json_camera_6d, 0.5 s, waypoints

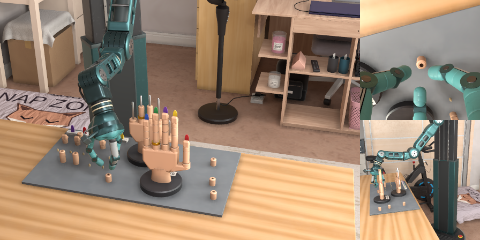R -207 119 1581, 0 87 49, -52 -42 75, 27, tips 0 -22 153, 19 11 152, -19 11 153. Base. Camera 1792, 1 -88 -48
{"arm": {"position": [-0.207, 0.119, 1.581], "rotation": [-0.856, 0.250, -0.453, -0.517, -0.419, 0.746], "gripper": 0.027, "thumb": [0.000, -0.022, 0.153], "index": [0.019, 0.011, 0.152], "middle": [-0.019, 0.011, 0.153]}, "base": [0.000, 0.000, 0.000]}

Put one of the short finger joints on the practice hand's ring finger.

{"arm": {"position": [-0.210, 0.160, 1.603], "rotation": [-0.862, 0.236, -0.449, -0.507, -0.418, 0.754], "gripper": 0.027, "thumb": [0.000, -0.022, 0.153], "index": [0.019, 0.011, 0.152], "middle": [-0.019, 0.011, 0.153]}, "base": [0.000, 0.000, 0.000]}
